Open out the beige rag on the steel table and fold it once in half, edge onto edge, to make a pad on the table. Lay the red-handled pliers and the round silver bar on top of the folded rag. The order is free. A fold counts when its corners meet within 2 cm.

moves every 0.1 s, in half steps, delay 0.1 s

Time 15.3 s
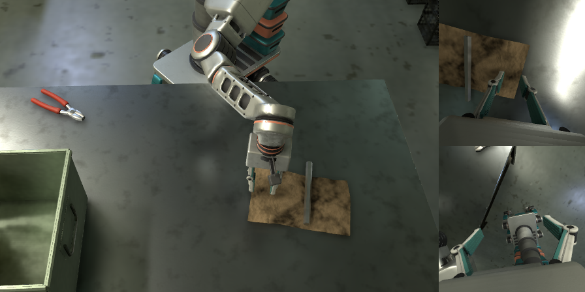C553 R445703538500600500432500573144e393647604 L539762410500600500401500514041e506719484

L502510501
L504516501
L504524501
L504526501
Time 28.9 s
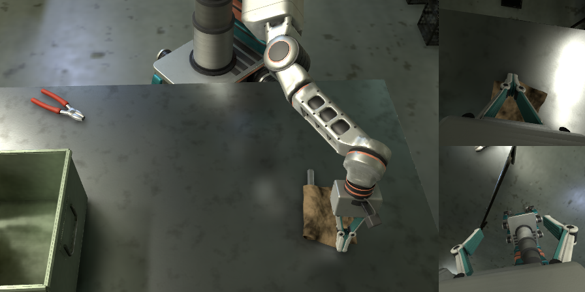C553 R445703538500600500432500573144e393647604 L586768373498596471400499505000e552708468

hold
hold
L500490500
L502474501501496498512
L504470500501484498500
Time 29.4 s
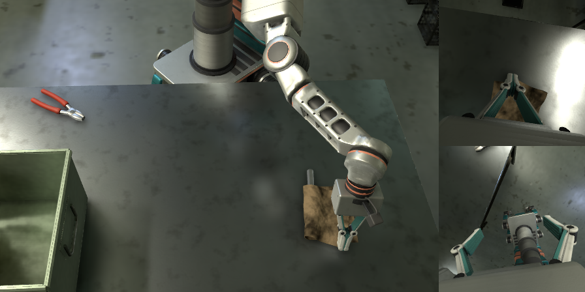C553 R445703538500600500432500573144e393647604 L587768374498596471400499504000e551709469

L506476502503470499531
L509488504504454500500
L512494503504442500523
L514496503505436498500
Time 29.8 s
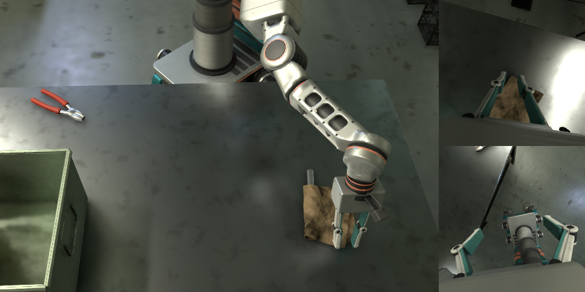C553 R445703538500600500432500573144e393647604 L588763374503596472401500488031e550707468

L513496505503436497512
L511498504503448497500
L507500503503462499500
L506500502
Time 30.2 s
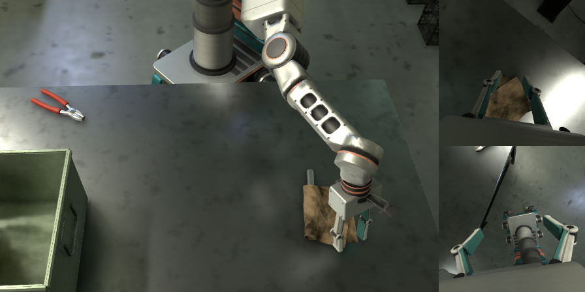C553 R445703538500600500432500573144e393647604 L590763375514597478412502452057e551705468

L502500501500492500500
hold
hold
hold
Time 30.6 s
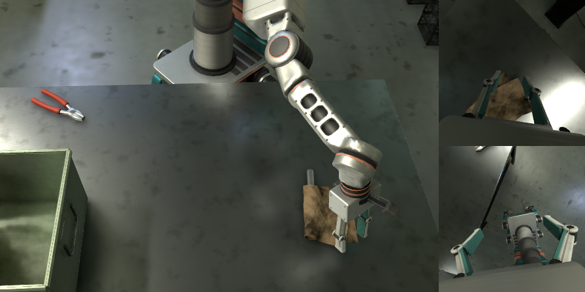C553 R445703538500600500432500573144e393647604 L591763375516597480417503444057e552703467

L500510494497502501500
L500520489497502503500
L500526489
L500524494499500504500
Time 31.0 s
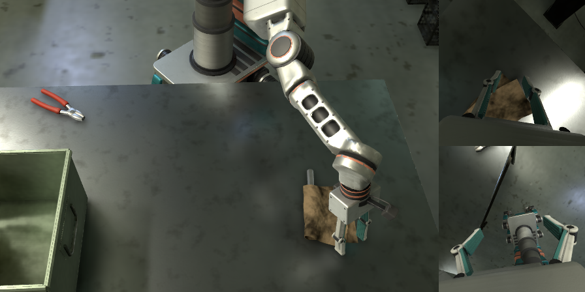C553 R445703538500600500432500573144e393647604 L591765374515597479417501445056e553704467

L499516497
hold
hold
hold
L501502503500500500496
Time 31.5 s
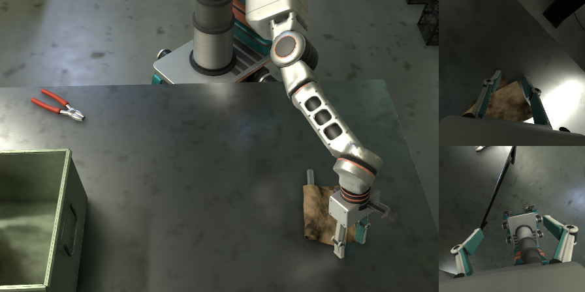C553 R445703538500600500432500573144e393647604 L591767373514597479417500445057e556703467

L505504504500500500488
L509504506
L509504506500500500483
L509504506
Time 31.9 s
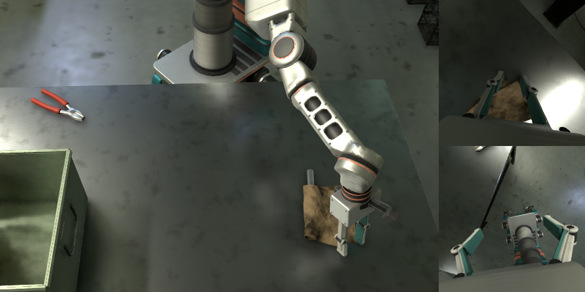C553 R445703538500600500432500573144e393647604 L592767374515597479417500445040e555704468

L507504505500500500490
L509504506500500500490
L507504505
hold
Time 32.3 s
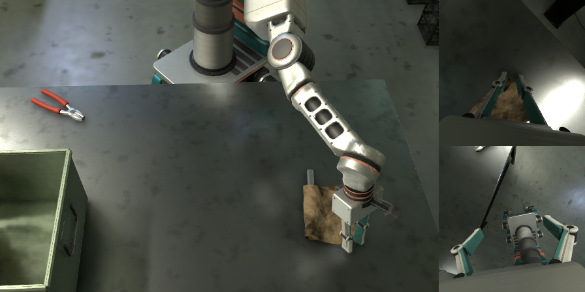C553 R445703538500600500432500573144e393647604 L593767375515597479417500445027e554706468

L504504501
hold
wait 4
L500484500
L499462502e494496500
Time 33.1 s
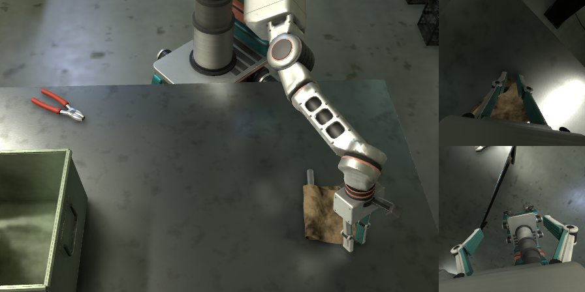C553 R445703538500600500432500573144e393647604 L594767375515597479417500445027e554706468

L493446519502508501500
L483442543506516502505
L468460575511530504500
L457480603517540505509
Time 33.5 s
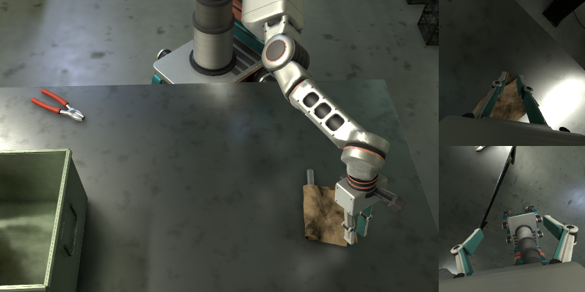C553 R445703538500600500432500573144e393647604 L593761377514597479415501447027e549707468

L449496624520546504500
L444498635522550504504e395524527
L445498639524552505500e391496526
L445498639526552506503e390470523
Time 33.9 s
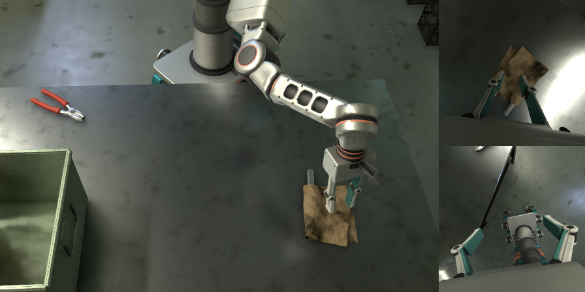C553 R445703538500600500432500573144e394647604 L584757398506599485404502473041e532716473

L451504623524546505500
L459510598522538504500
L475524563516524502500
L489536534510512502500
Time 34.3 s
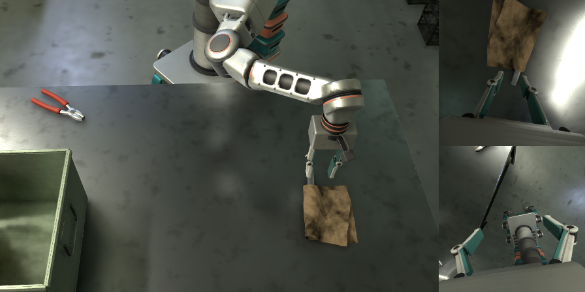C553 R445703538500600500432500573144e394647604 L575757420501600495400501502044e514712477

L497534514
hold
hold
L500500500
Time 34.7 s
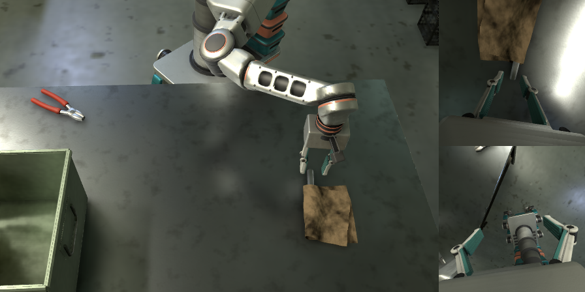C553 R445703538500600500432500573144e393647604 L574762425500600499400500507044e512714479

hold
hold
L498510499
L498522499
L498530499
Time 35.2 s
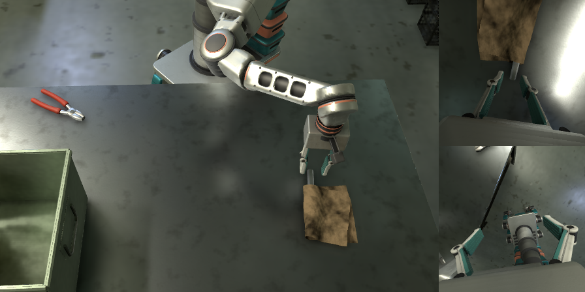C553 R445703538500600500432500573144e393647604 L574762425500600500400500507044e512714479

L498532499501498498500
L498522499
hold
hold
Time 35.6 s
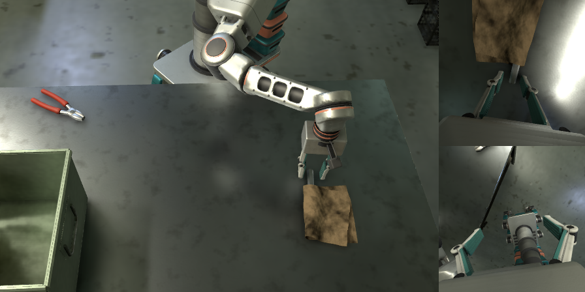C553 R445703538500600500432500573144e393647604 L574767424500600500400500507044e512718480

L500500500499500502460
L500500500500500500460
L500500500500500500460
L500500500500500500465
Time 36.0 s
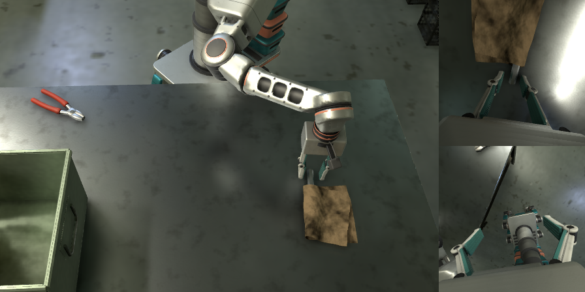C553 R445703538500600500432500573144e393647604 L574768424500600500400500506035e513718481

hold
L500500500
hold
hold
L498498510
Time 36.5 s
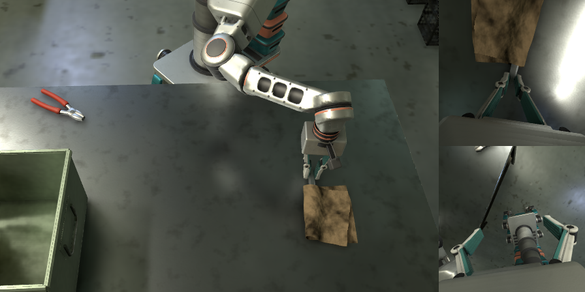C553 R445703538500600500432500573144e393647604 L574768424500600500400500506016e513718481

L499496525
L501496552
L507496576
L506498593
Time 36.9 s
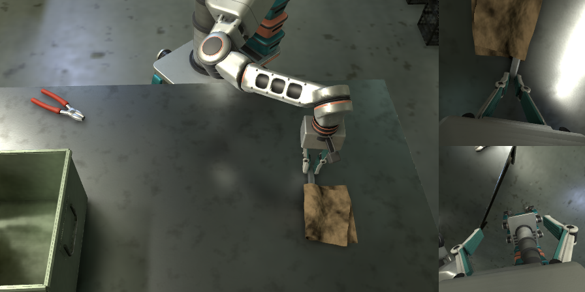C553 R445703538500600500432500573144e393647604 L574767430500600500400500506016e510718482

L507500597
L506500599
L508500600
L507498602
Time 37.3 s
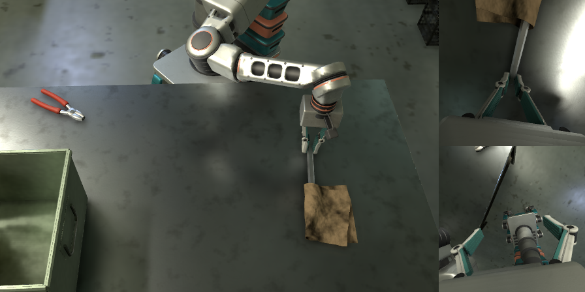C553 R445703538500600500432500573144e394647604 L575767448500600499400500506016e502718486

L506492593
L503466553
L497444501
L491448436
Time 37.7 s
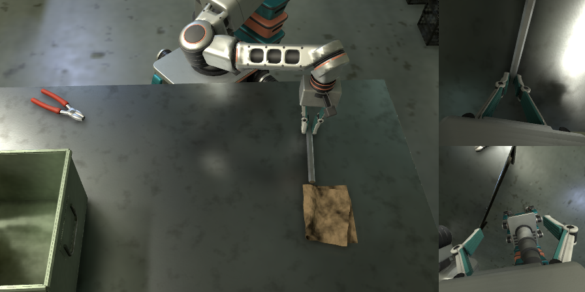C553 R445703538500600500432500573144e394647604 L576766461500600499400500506016e497715489

L487472387
L483494360
L480502354
L481502359
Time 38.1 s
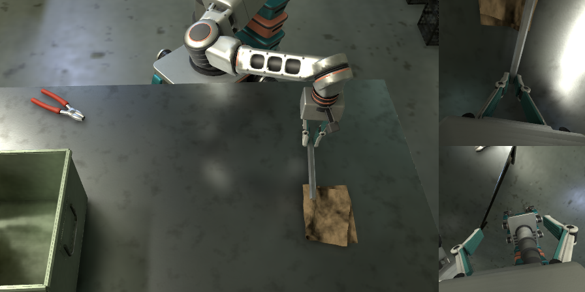C553 R445703538500600500432500573144e393647604 L573759442500600502400500506016e501710484

L483500370
L487504398
L490508427
L494508461
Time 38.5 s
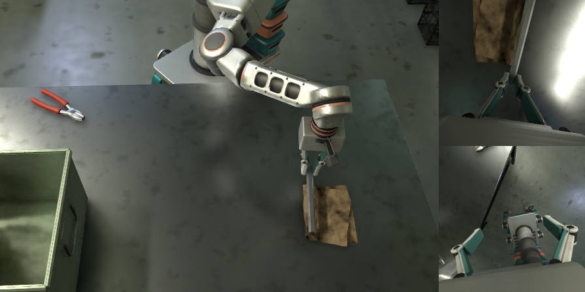C553 R445703538500600500432500573144e393647604 L570760420501600502400500507016e512712479

hold
hold
hold
L505508498497500501500
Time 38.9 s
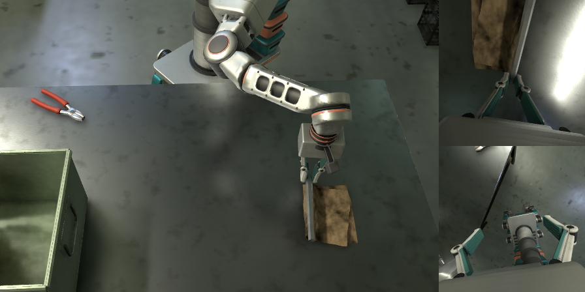C553 R445703538500600500432500573144e393647604 L570760417500600500400500506016e514714478

L508518497
L505522498497496501500
L497520501498490499500
L493514502498486499500
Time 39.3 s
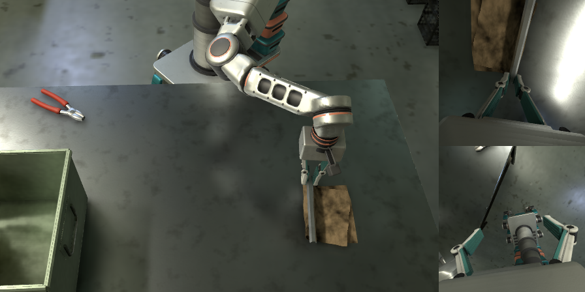C553 R445703538500600500432500573144e393647604 L570763417500600499400500505016e516716478

L490510503500484500500e495508507
L491506501500484500500e494502504
L493504502500486500500
L495502502500490500500
